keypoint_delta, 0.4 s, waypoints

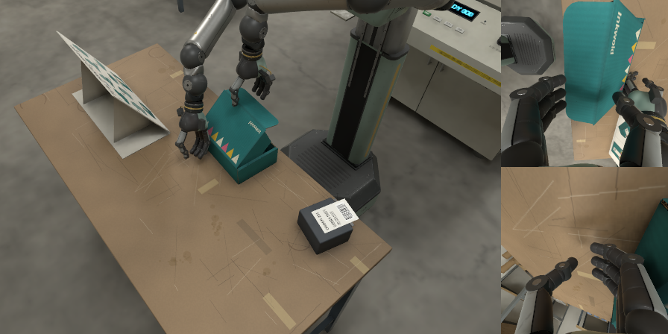R -189 1006 838, -10 88 -46, 74 37 56, 20, tips 0 -20 145, 23 18 146, 0 18 146, -23 18 147. L 2 842 938, -4 100 -4, -81 -6 -59, 73, tips 0 54 145, 23 -36 147, 0 -37 147, -23 -36 147. Base. Camera 1053, 1 79 61, 100 -1 0

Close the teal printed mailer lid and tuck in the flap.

R500500500496499498503502503t500500500i500500500m500500500r500500500 L484512488521504513498495496t500489500i500502500m500503500r500503500 B500500500
